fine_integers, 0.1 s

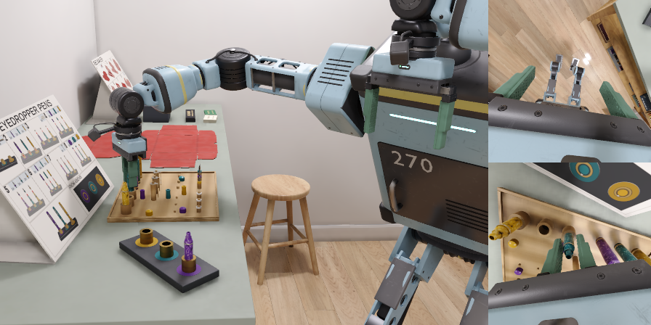R 431 -664 60, 0 -1 -100, -17 -99 0, 24. L 363 41 326, 0 0 -100, 0 -100 0, 110. Base. Camera 1083 393 526, -68 -66 -32, -71 71 2
43103,-66427,6011,31257,-2632,46,2412,36336,4144,32604,31414,1,0,11000,0,0,0

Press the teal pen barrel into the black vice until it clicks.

43100,-66421,6006,31260,-2632,57,0,36338,4149,32602,31414,2,-2,11000,-4,-2,-1
